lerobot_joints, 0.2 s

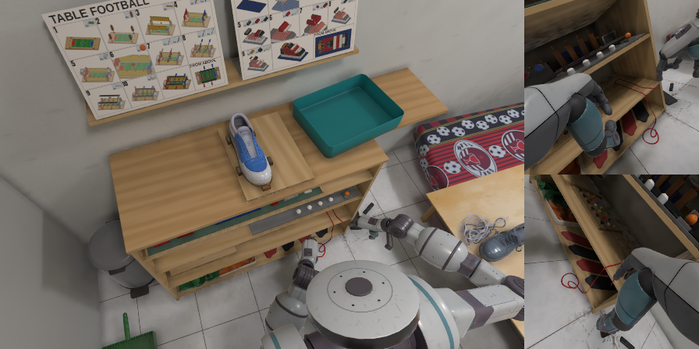R joints 16 65 6 119 59 -38 -13, 600 -428 306, 10 -6 -99, 82 56 5, 60, tips 22 5 153, 22 116 155, 8 55 93. L joints 48 13 -46 132 -6 -72 30, 571 -130 381, 16 -25 -95, -90 37 -25, 4, tips 24 -41 133, 27 -76 135, 9 -54 93. Torso joints 24. Base. Camera 176 271 1826, 51 -20 -84, -37 -93 0
{"right_j1.pos": 15.5, "right_j2.pos": 64.9, "right_j3.pos": 6.1, "right_j4.pos": 119.4, "right_j5.pos": 59.3, "right_j6.pos": -37.7, "right_j7.pos": -13.2, "right_grip.pos": 51, "right_thumb_x.pos": 22.0, "right_thumb_y.pos": 4.5, "right_thumb_z.pos": 153.1, "right_index_x.pos": 21.7, "right_index_y.pos": 115.8, "right_index_z.pos": 154.8, "right_middle_x.pos": 8.2, "right_middle_y.pos": 54.6, "right_middle_z.pos": 93.1, "left_j1.pos": 47.6, "left_j2.pos": 12.7, "left_j3.pos": -45.6, "left_j4.pos": 132.1, "left_j5.pos": -5.8, "left_j6.pos": -72.4, "left_j7.pos": 29.7, "left_grip.pos": 3, "left_thumb_x.pos": 24.3, "left_thumb_y.pos": -40.9, "left_thumb_z.pos": 132.7, "left_index_x.pos": 26.9, "left_index_y.pos": -75.5, "left_index_z.pos": 134.8, "left_middle_x.pos": 8.6, "left_middle_y.pos": -54.1, "left_middle_z.pos": 93.0, "t1.pos": 24.5, "forward.pos": 0.0, "left.pos": 0.0, "turn_left.pos": 0.0}

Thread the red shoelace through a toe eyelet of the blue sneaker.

{"right_j1.pos": 16.0, "right_j2.pos": 66.9, "right_j3.pos": 4.6, "right_j4.pos": 118.5, "right_j5.pos": 62.4, "right_j6.pos": -35.3, "right_j7.pos": -17.7, "right_grip.pos": 39, "right_thumb_x.pos": 22.0, "right_thumb_y.pos": 14.5, "right_thumb_z.pos": 149.1, "right_index_x.pos": 21.7, "right_index_y.pos": 105.8, "right_index_z.pos": 154.8, "right_middle_x.pos": 8.1, "right_middle_y.pos": 54.4, "right_middle_z.pos": 92.8, "left_j1.pos": 47.6, "left_j2.pos": 12.7, "left_j3.pos": -45.6, "left_j4.pos": 132.1, "left_j5.pos": -5.8, "left_j6.pos": -72.4, "left_j7.pos": 29.7, "left_grip.pos": 3, "left_thumb_x.pos": 24.4, "left_thumb_y.pos": -40.8, "left_thumb_z.pos": 132.7, "left_index_x.pos": 26.9, "left_index_y.pos": -75.7, "left_index_z.pos": 134.9, "left_middle_x.pos": 8.5, "left_middle_y.pos": -54.2, "left_middle_z.pos": 93.4, "t1.pos": 24.5, "forward.pos": -0.1, "left.pos": 0.0, "turn_left.pos": 0.0}
